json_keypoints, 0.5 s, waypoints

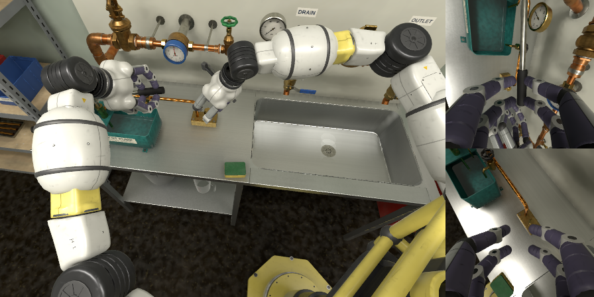R 888 -93 209, 41 9 -91, 19 -98 -1, 44, tips 29 -35 235, 29 35 235, -29 35 235, -29 -34 235. L 1013 103 327, 32 -58 -75, 63 -45 63, 18, tips 29 22 234, 29 -21 235, -29 -21 235, -29 22 235. Camera 339 297 965, 40 -34 -85, -64 -77 1
{"right": {"points": [838.6, -103.0, 317.9, 882.0, -61.1, 209.3, 894.3, -124.3, 208.9], "thumb": [29.1, -34.9, 234.6], "index": [29.5, 35.1, 234.7], "middle": [-29.5, 34.7, 234.7], "ring": [-29.5, -34.5, 234.6]}, "left": {"points": [974.6, 172.6, 417.0, 1025.3, 94.2, 339.3, 1001.5, 111.3, 315.7], "thumb": [29.5, 22.0, 234.5], "index": [29.5, -21.3, 234.5], "middle": [-29.5, -21.3, 234.5], "ring": [-29.5, 22.3, 234.7]}}

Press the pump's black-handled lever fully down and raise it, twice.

{"right": {"points": [786.2, -92.0, 327.6, 840.4, -38.5, 229.4, 861.5, -99.2, 229.0], "thumb": [28.9, -35.4, 234.6], "index": [29.5, 35.4, 234.8], "middle": [-29.5, 34.9, 234.8], "ring": [-29.5, -34.4, 234.5]}, "left": {"points": [952.5, 151.6, 350.0, 1015.0, 84.1, 270.6, 994.8, 104.7, 246.2], "thumb": [29.5, 22.1, 234.5], "index": [29.5, -21.4, 234.6], "middle": [-29.5, -21.4, 234.6], "ring": [-29.5, 21.5, 234.5]}}
